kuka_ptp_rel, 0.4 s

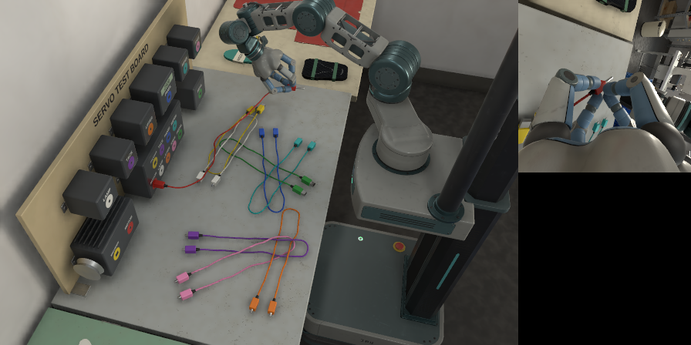R joints 68 -51 64 58 -69 111 -88, 420 -261 898, -68 -15 -72, -65 59 48, 13, tips 0 -22 154, 9 0 149, 0 9 149, -18 0 153. Torso joints 590. Base. Camera 223 992 1932, 15 -63 -76, -97 -24 1

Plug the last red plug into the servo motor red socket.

PTP_REL {A1 -1.91, A2 1.95, A3 -2.65, A4 2.77, A5 2.87, A6 -1.28, A7 -0.89}
GRIP(0.0)
SET_thumb({thumb_x 0.0, thumb_y -2.4, thumb_z 1.5})
SET_index({index_x 3.3, index_y 0.0, index_z 2.4})
SET_middle({middle_x 0.0, middle_y 3.7, middle_z 2.3})
SET_ring({ring_x -3.8, ring_y 0.0, ring_z 2.9})
